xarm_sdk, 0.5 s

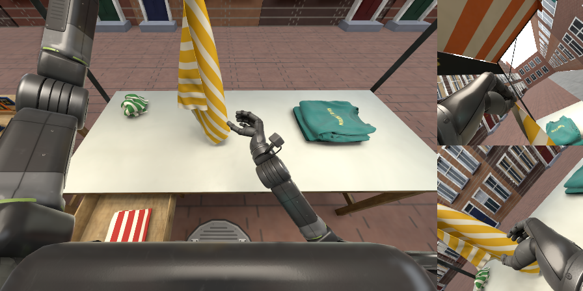R 443 -57 1082, 61 79 -6, 79 -61 0, 41, tips 15 19 124, 21 75 126, 4 75 125, -12 75 121, -28 77 109. L 568 70 1411, 8 -86 -50, -5 50 -86, 0, tips 11 -42 124, 21 -46 124, 2 -49 127, -13 -47 122, -27 -49 109. Base. Head 0 54. Camera 67 1 1445, 58 0 -81, 0 -100 0
right.set_servo_cartesian([442.5, -56.7, 1082.2, -175.7, -86.8, 48.1])
right.set_gripper_position(362)
right.move_thumb(14.7, 18.8, 124.2)
right.move_index(21.1, 74.6, 125.6)
right.move_middle(3.8, 74.7, 125.2)
right.move_ring(-12.5, 74.9, 121.3)
right.move_little(-27.6, 76.9, 109.0)
left.set_servo_cartesian([568.2, 69.8, 1410.6, -120.3, -0.2, -174.4])
left.set_gripper_position(0)
left.move_thumb(11.2, -42.2, 123.6)
left.move_index(21.2, -46.2, 124.3)
left.move_middle(1.7, -48.5, 126.7)
left.move_ring(-12.5, -46.5, 121.9)
left.move_little(-27.5, -49.2, 109.1)
base.move(0.0, 0.0, 0.0)
head.move(0.1, 54.0)

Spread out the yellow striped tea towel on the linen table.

right.set_gripper_position(363)
right.move_thumb(14.8, 19.1, 124.0)
right.move_index(21.1, 74.9, 125.5)
right.move_middle(3.8, 75.4, 125.0)
right.move_ring(-12.9, 74.3, 121.8)
right.move_little(-27.5, 77.0, 109.0)
left.set_servo_cartesian([568.2, 69.8, 1410.7, -120.3, -0.2, -174.5])
left.move_thumb(18.8, -72.0, 108.5)
left.move_index(18.7, -30.6, 116.7)
left.move_middle(5.1, -37.5, 120.4)
left.move_little(-27.5, -49.1, 109.1)
base.move(0.1, 0.0, 0.0)
head.move(0.0, 53.9)
